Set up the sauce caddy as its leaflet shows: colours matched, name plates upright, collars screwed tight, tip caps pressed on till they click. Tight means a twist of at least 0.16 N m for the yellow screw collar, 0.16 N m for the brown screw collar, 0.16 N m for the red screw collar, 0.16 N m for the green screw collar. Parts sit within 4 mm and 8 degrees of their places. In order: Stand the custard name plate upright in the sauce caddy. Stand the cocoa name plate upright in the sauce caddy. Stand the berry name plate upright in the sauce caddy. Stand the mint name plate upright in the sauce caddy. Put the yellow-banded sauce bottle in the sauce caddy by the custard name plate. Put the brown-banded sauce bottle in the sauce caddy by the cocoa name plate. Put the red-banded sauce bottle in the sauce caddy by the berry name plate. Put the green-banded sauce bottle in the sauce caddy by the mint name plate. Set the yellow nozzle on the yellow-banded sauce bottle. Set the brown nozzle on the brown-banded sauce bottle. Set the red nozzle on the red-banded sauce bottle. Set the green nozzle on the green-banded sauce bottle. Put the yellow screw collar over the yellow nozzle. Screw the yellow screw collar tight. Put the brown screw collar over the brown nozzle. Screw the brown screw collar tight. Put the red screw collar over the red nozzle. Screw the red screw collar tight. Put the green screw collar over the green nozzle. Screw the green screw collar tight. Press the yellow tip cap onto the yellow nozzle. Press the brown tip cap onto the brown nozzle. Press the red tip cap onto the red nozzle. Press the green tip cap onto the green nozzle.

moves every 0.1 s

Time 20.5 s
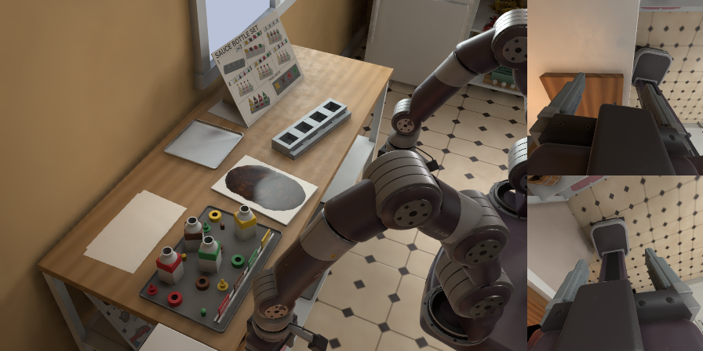C543 R580729479499600500561500579094e619615465 L503735367501600500561499579094e546623373

R502499500 L502499500
B503499497
B509497489
R500500502 L500499502 B518494478
R499501504 B527490467
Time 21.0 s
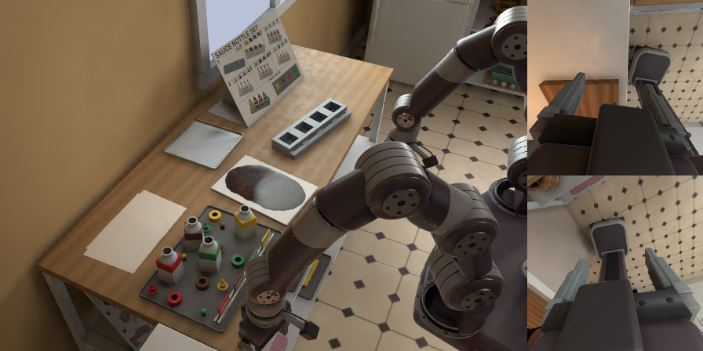C543 R581728485499600501564500576094e618615469 L498735377501600501565499576094e543623380

B535487458
B542484449
B548481441
B553478434
B557476429
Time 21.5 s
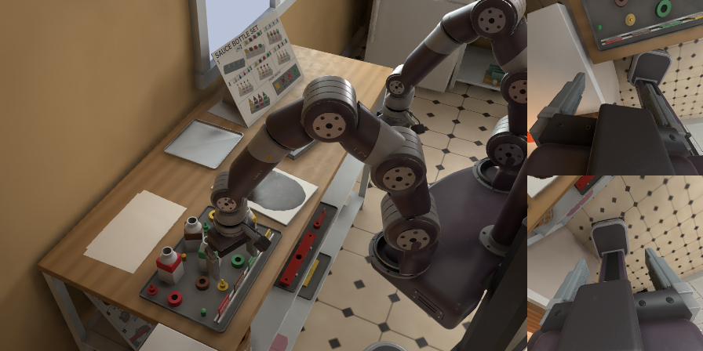C543 R586728520499600501580500560094e619615494 L481735433501600500580499560094e527623422

B559476426
B561475424
B562474424
B560475426
B558477428
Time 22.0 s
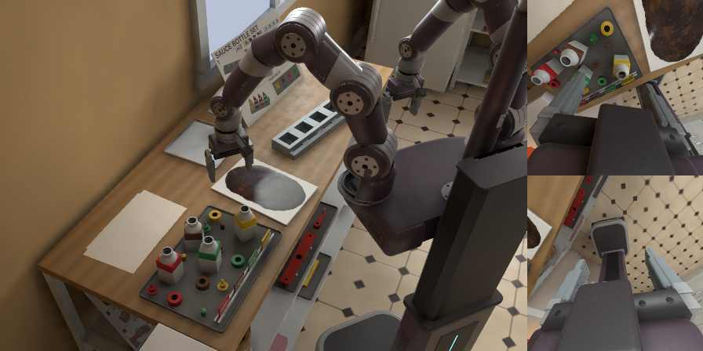C543 R604729563500600500594500535094e629615527 L479735509501600499594499535094e519623484

B554478433
B549480439
B543483446
B537486454
B529489464
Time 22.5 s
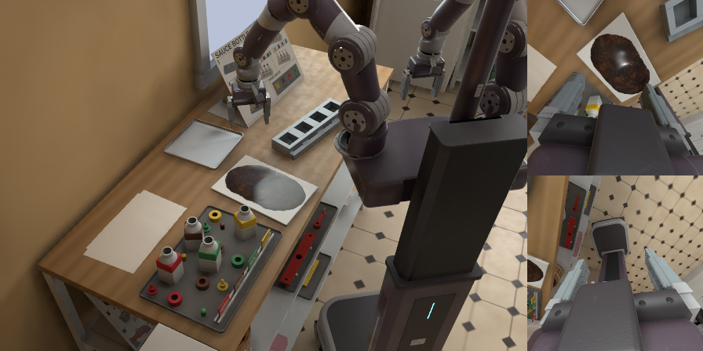C543 R625729588500600500599500515094e642615548 L492735561501600499599499514094e526623532

B521492475
B512496486
hold
hold
hold
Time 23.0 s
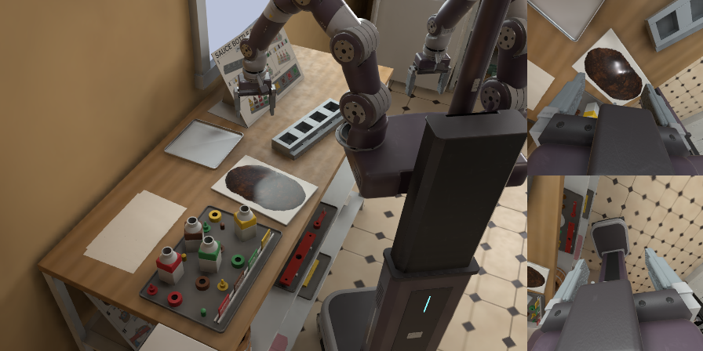C543 R629728591500600501599500511094e646615553 L495735569501600499599499511094e529623542

hold
hold
hold
hold
hold
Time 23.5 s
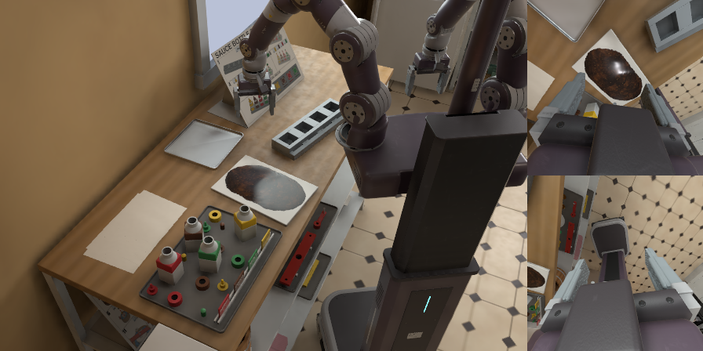C543 R629729592500600501599500511094e646615553 L495735570501600499599499511094e529624542

hold
hold
L502494494500497500500
L503490485500493500500
L505496468500486500500
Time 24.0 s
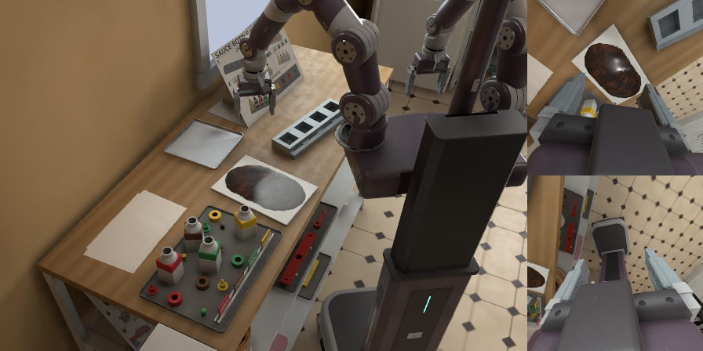C543 R629729592500600501599500511094e646615553 L495733565501600500598499519094e530622540

L506505453500480500470
L506512446500478500500
L506516445500477500500
L507519445499477500500
L507521446499477500500
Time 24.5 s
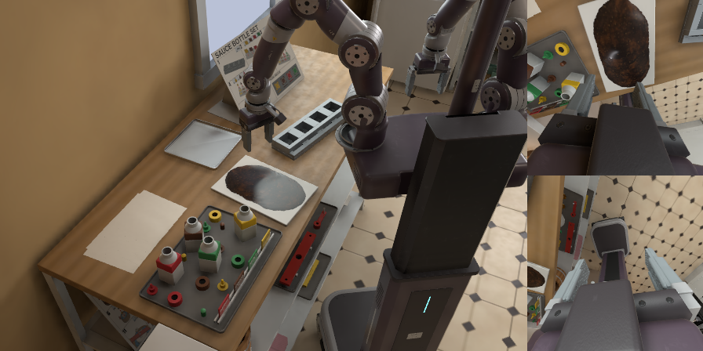C543 R629729591500600501599500511094e646615553 L497742536501600501581498558064e528621527

L507521446499476500500
L507521446498477500500
L507521447498478500500
L507519451499479500500
L506514462499484500500
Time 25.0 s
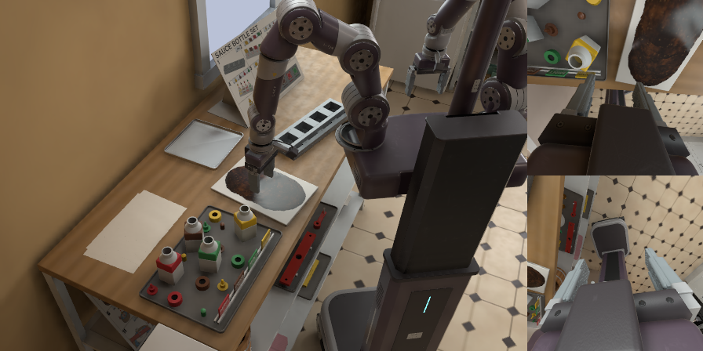C543 R629729591500600501599500511094e646615553 L500753509502600502551498586064e519627511

L504508476498490500500
L502504488498495501500
hold
hold
L501499500500500500500
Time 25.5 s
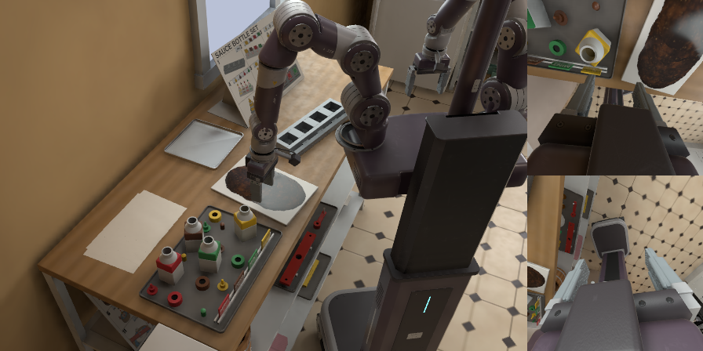C543 R629729591500600501599500511094e646615553 L500755504501600500545500589064e518629507

hold
hold
hold
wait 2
L502499500
hold
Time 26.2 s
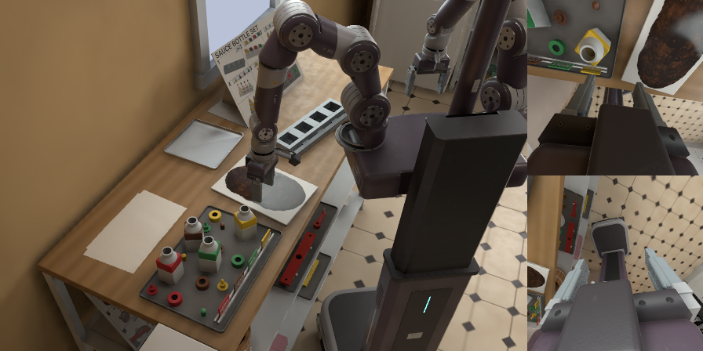C543 R629729591500600501599500511094e646615553 L500755504501600500545499589064e518629507

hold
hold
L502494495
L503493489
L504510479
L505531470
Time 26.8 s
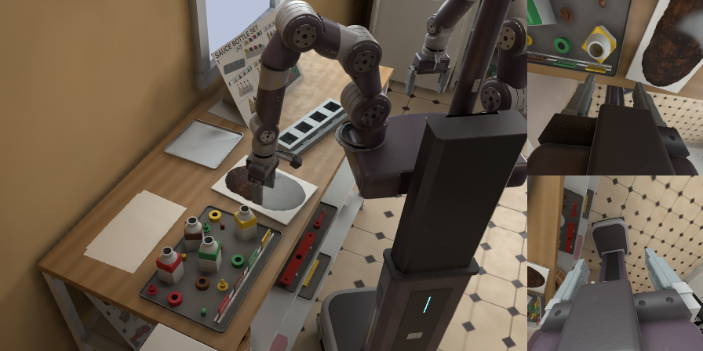C543 R629729591500600501599500511094e646615553 L501755499501600501545499589064e518630503

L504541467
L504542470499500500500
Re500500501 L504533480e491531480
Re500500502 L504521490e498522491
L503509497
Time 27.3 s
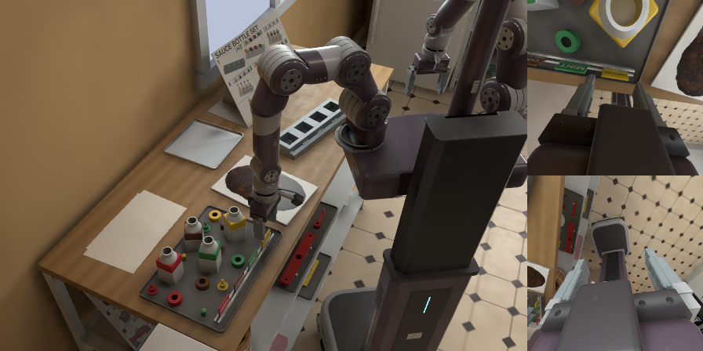C543 R629728591500600501599500511094e646615554 L502774486501600501545499589064e510647490

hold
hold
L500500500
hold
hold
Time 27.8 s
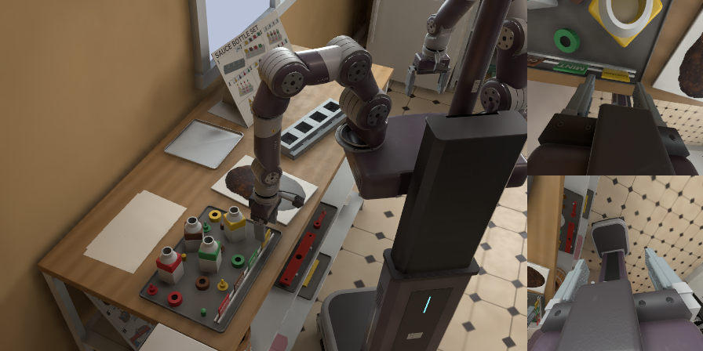C543 R629729591500600501599500511094e645615554 L503775486501600500545499589064e511648490

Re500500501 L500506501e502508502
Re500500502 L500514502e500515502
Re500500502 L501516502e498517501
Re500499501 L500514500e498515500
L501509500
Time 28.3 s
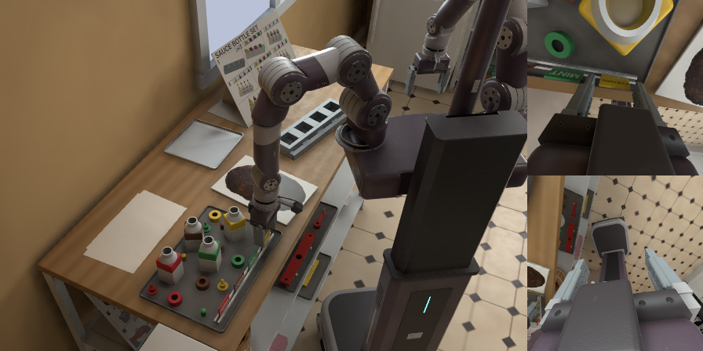C543 R629728591500600501599500511094e645615554 L502782487501600500545499589064e510655490

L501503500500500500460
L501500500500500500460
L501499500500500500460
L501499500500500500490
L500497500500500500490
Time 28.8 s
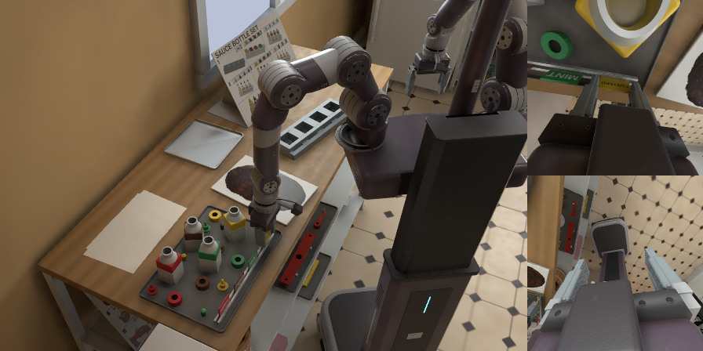C543 R629729591500600501599500511094e645615554 L502783487502600500545499589051e510656490

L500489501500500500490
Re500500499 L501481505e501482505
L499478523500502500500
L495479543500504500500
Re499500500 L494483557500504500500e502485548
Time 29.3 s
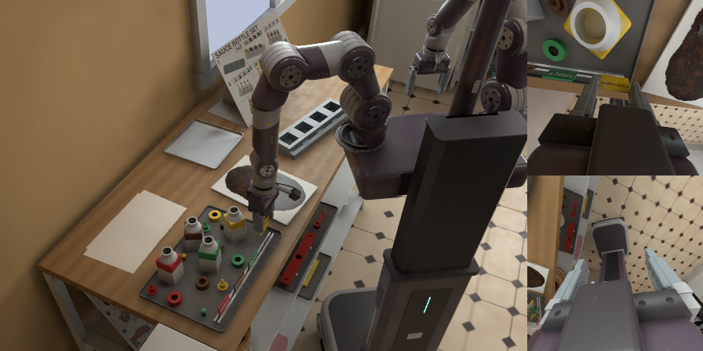C543 R629728591500600501599500511094e645615554 L501774496501600500547499588051e511647499

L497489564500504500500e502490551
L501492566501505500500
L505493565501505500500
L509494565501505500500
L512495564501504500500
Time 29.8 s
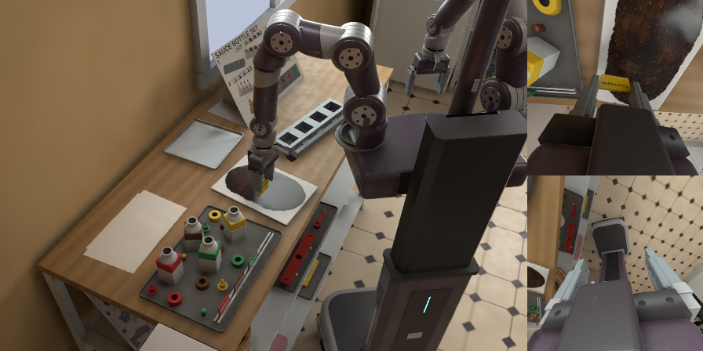C543 R629729591500600501599500511094e645615554 L502770531501600499555500584051e513643528

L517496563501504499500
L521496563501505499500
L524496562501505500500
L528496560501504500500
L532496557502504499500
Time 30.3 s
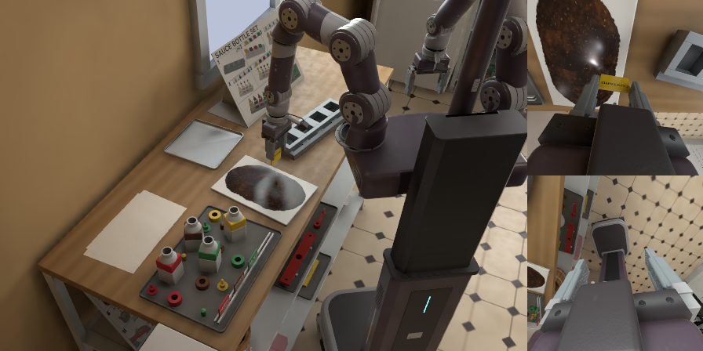C543 R629729591500600501599500511094e645615554 L513768564500600498562501579051e526643553

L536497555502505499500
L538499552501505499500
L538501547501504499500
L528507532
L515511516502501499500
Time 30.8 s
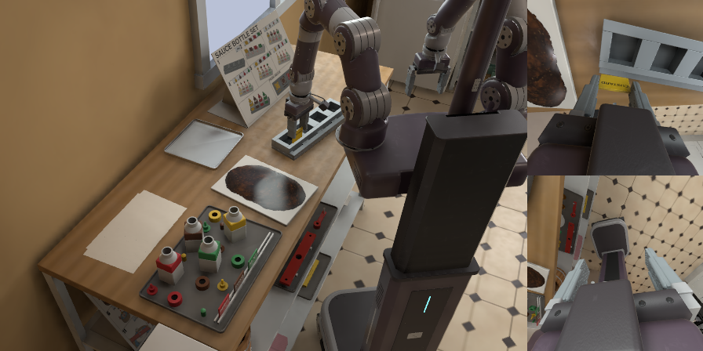C543 R629729592500600501599500511094e645615554 L531769589500600498567501574051e541646568

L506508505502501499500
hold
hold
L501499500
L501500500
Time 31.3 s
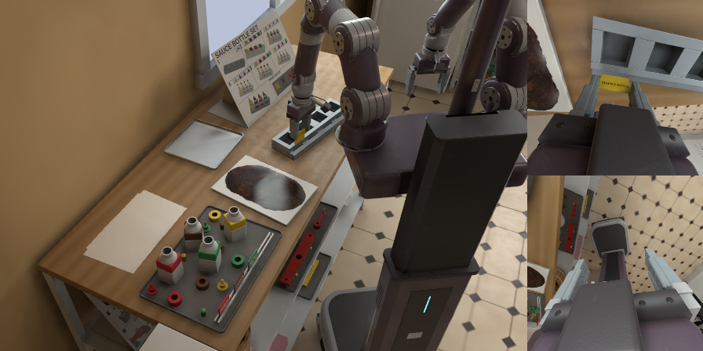C543 R629729591500600501599500511094e645615554 L533771591501600500568499574051e541648570

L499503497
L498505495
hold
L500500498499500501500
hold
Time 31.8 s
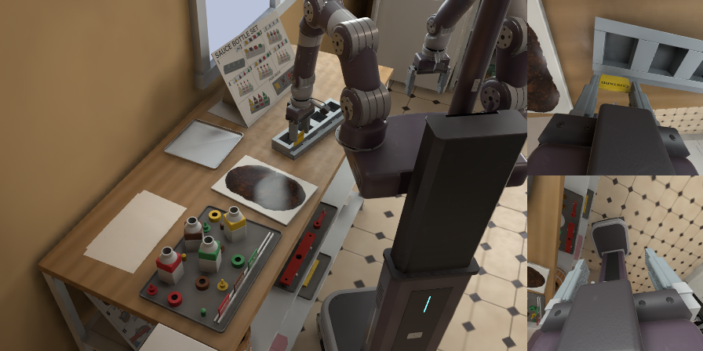C543 R629729591500600501599500511094e645615554 L532773590501600500568500574051e540649570

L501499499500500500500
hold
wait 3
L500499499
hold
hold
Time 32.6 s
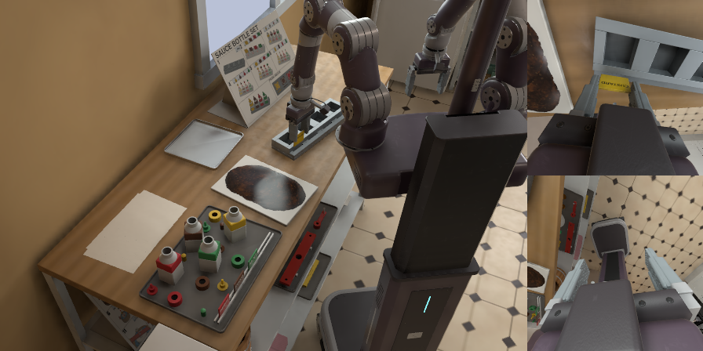C543 R629729591500600501599500511094e645615554 L532773590501600499568500574051e540649570

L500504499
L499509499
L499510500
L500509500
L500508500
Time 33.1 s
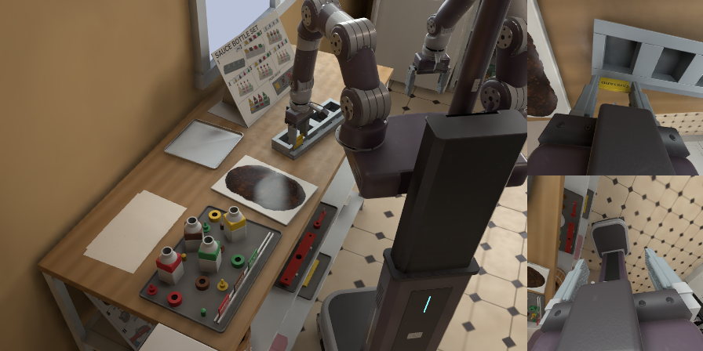C543 R629729591500600501599500511094e645615554 L531778590501600499568500574051e539653572

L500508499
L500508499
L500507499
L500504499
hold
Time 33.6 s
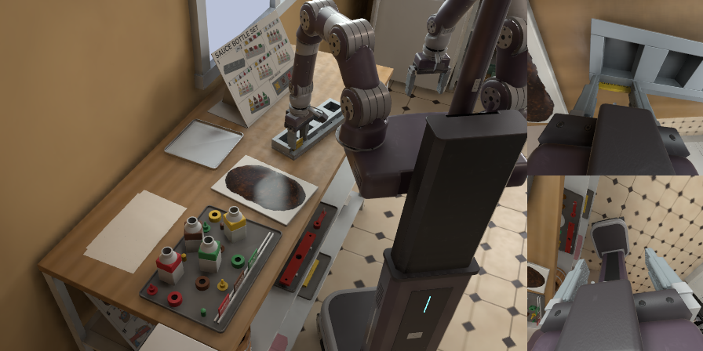C543 R629729591500600501599500511094e645615554 L531781590501600500568500574051e538656573

hold
hold
L500501499500500501513
hold
hold
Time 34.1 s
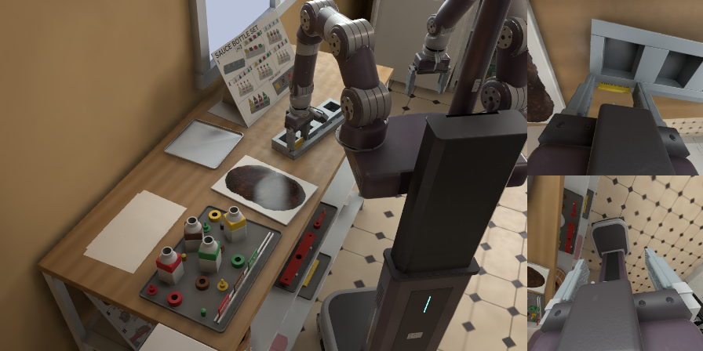C543 R629729591500600501599500511094e645615554 L531782590500600499568500574064e539656573

hold
L501499499
L501492499
L499482496
L490473484500499500500
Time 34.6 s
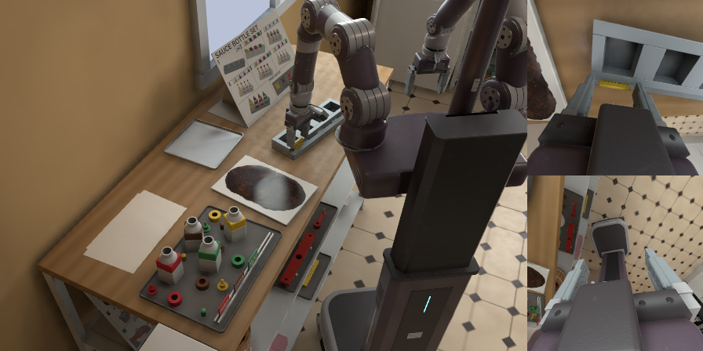C543 R629729592500600501599500511094e645615554 L531778590500600500568500574064e539653572

L480470470500498500500
L473475460500497500500
L469481453499497500500
L468485450499497500500
L470487449499496500500
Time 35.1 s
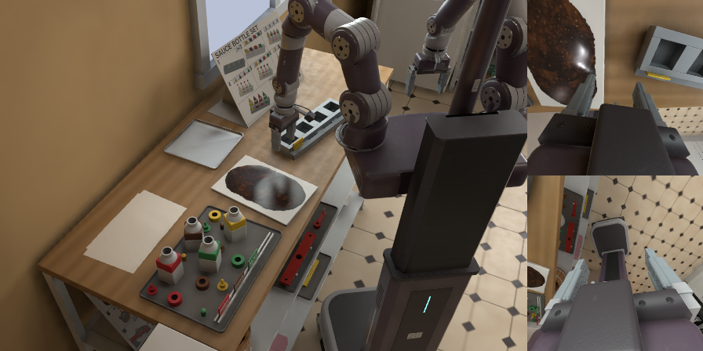C543 R629729591500600501599500511094e645615554 L516766569501600500564499577064e528641554

L472489447499496500500
L473491445499497501500
L475492444498497501500
L477492443498497500500e489494460
L478492442499497500500e491495458
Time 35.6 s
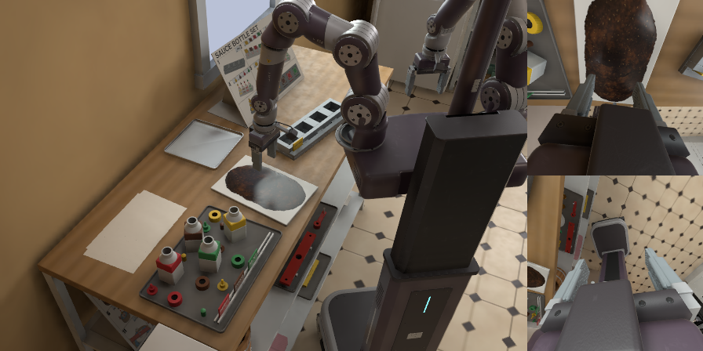C543 R629729591500600501599500511094e645615554 L501761540501600501559499580064e518636532

L480493442499497501500e493497460
L482494442498497501500e494498462
L484495441498497500500e495499463
L486496440498496500500e496501463
L487497440498496500500e498503464
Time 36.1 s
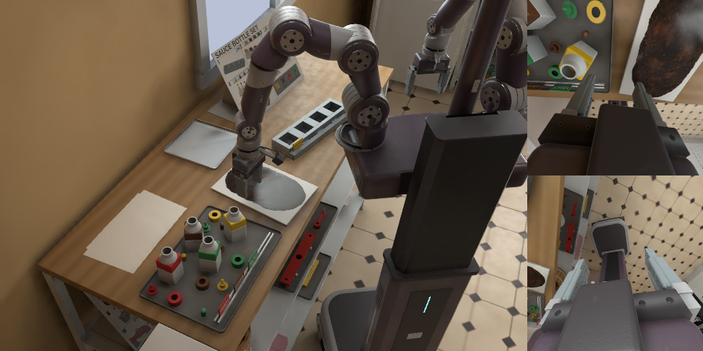C543 R629729591500600501599500511094e645615554 L490758508501600501554498584064e515635510

L490498440499497500500
L492500439499497500500
L494502438498497500500
L495504439498497500500
L497508440498497500500
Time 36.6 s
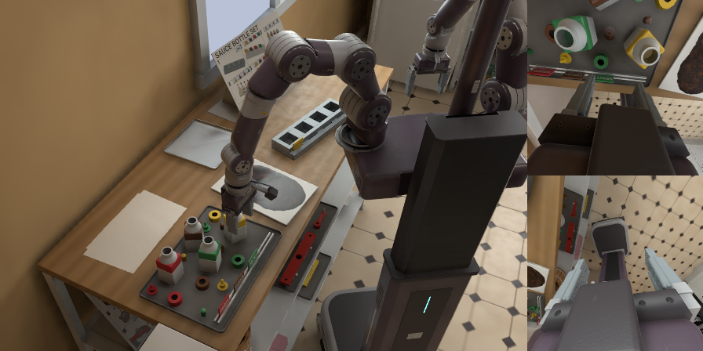C543 R629729591500600501599500511094e645615554 L485759476502600502549498587064e514640489

L499514442499497500500
L500523446499497501500
L501530455498497501500
L502529473
L501522489
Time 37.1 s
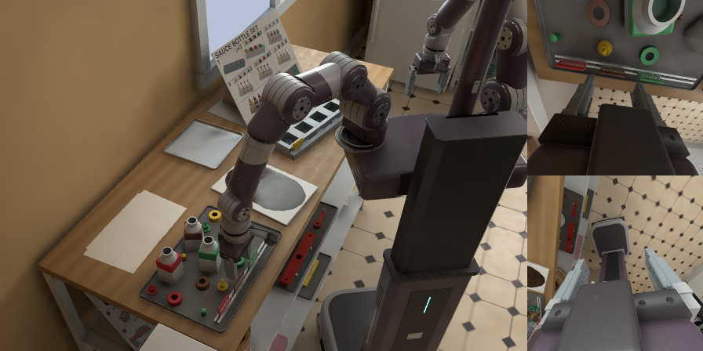C543 R629728591500600501599500511094e645615554 L484772451501600502545498589064e512655473

L501512497
hold
hold
hold
hold
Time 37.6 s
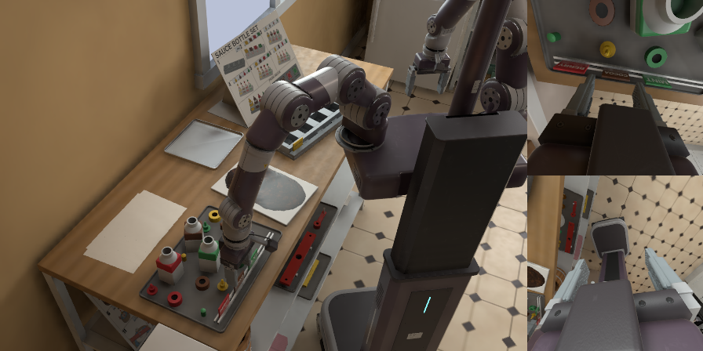C543 R629728591500600501599500511094e645615554 L484775450501600500545499589064e512658472

hold
L500499501
L500499502
hold
hold
hold
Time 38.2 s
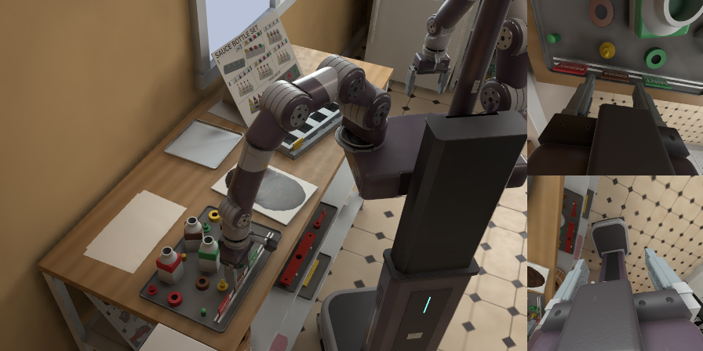C543 R629728591500600501599500511094e645615554 L484775450501600500545499589064e511658472

L501506501
L500514502
L500517501
L500515500
L501509501
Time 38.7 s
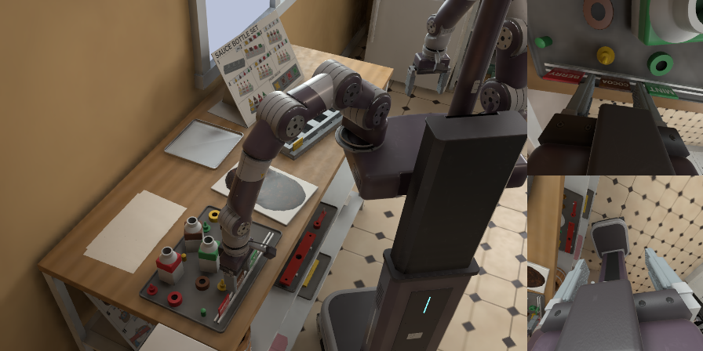C543 R629728591500600501599500511094e645615554 L484783450501600501545499589064e510663471

L501502501500500501460
L501499500500500501460
L501499500500500500460
L501499501500500500490
L501498501500500500490
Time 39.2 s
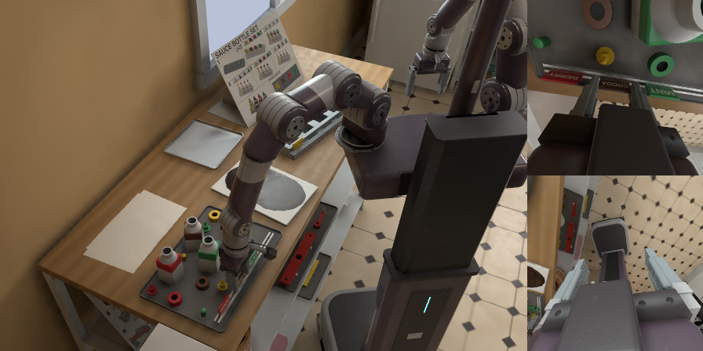C543 R629728591500600501599500511094e645615554 L484783450501600501545499589051e510664471

L501490501500500500490
L501479502
L501466508
L501456517500501500500
L501454530500502499500
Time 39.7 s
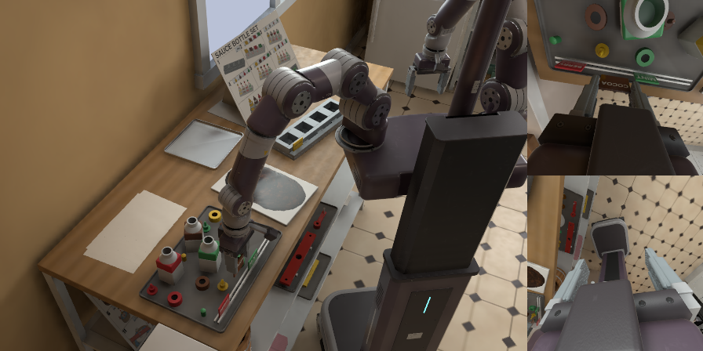C543 R629728591500600501599500511094e645615554 L484767455500600500546500589051e513651475

L501460543501502499500
L502469552501503499500
L503477557501503499500
L504484559501503499500
L506488560501503500500
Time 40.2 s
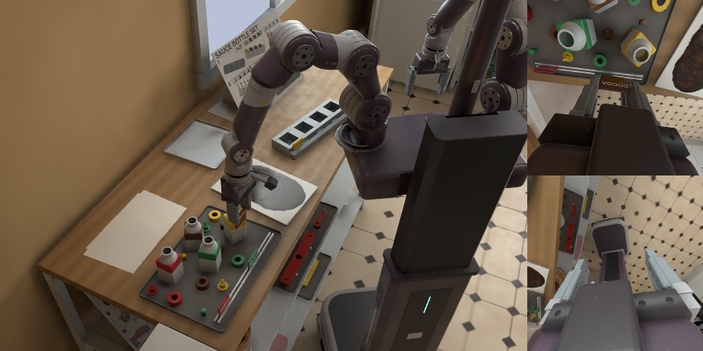C543 R629729591500600501599500511094e645615554 L485753485501600499551501586051e517635495

L509491560502503500500
L511494560502503500500
L513497561501503500500
L515499560
L517501560502502499500
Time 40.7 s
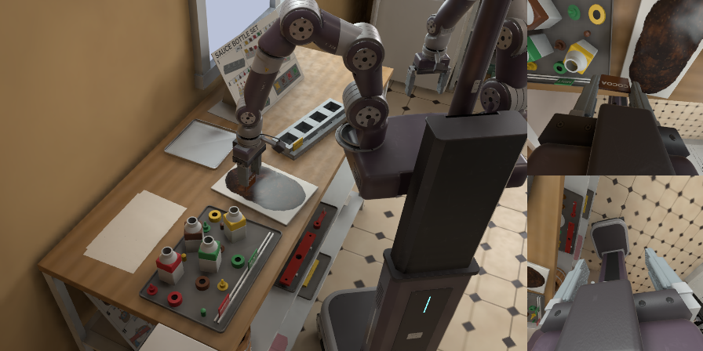C543 R629729591500600501599500511094e645615554 L492751517500600498554501584051e520630515

L518502559502503500500
L521503558502503500500
L523504558502503500500
L526505557502503499500
L527505555502503499500
